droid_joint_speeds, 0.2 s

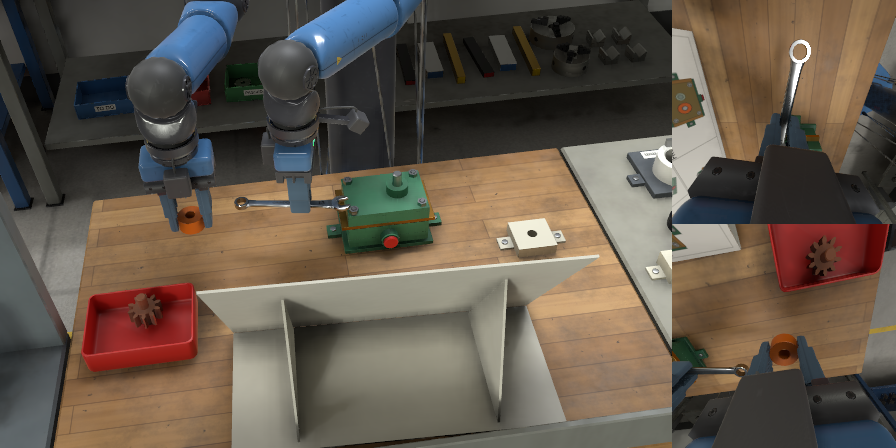R joints 6 24 81 0 -105 -12, 575 -270 106, 0 0 -100, 11 -99 0, 37. L joints -35 37 59 0 -96 -59, 543 -111 104, 0 0 -100, -100 7 0, 13. Torso joints 818. Base. Camera 1353 -45 839, -72 -1 -70, 2 100 -4

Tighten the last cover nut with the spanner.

[0.01, 0.02, -0.04, 0.00, 0.01, 0.00, 0.71, 0.03, -0.03, 0.09, 0.00, -0.06, 0.86, 1.00, 0.000, 0.000, 0.000, 0.00]
